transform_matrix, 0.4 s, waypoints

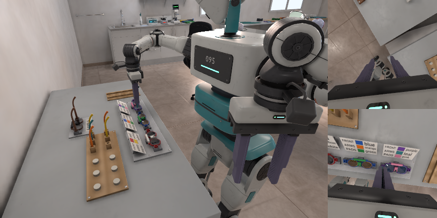R 322 -351 80, 0 0 -100, -14 -99 0, 5. L 320 370 220, 0 0 -100, 87 -50 0, 60. Base. Camera 604 541 534, -39 -79 -48, -89 46 -3
right matrix: 0.990 -0.142 -0.003 0.322 -0.142 -0.990 0.004 -0.351 -0.004 -0.004 -1.000 0.080; gripper: 0.005
left matrix: 0.500 0.866 0.003 0.320 0.866 -0.500 0.004 0.370 0.005 0.001 -1.000 0.220; gripper: 0.060
base: 0.000 0.000 0.000

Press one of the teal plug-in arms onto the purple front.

right matrix: 0.990 -0.142 -0.003 0.321 -0.142 -0.990 0.005 -0.351 -0.003 -0.005 -1.000 0.066; gripper: 0.000
left matrix: 0.507 0.862 0.003 0.321 0.862 -0.507 0.004 0.370 0.005 0.001 -1.000 0.220
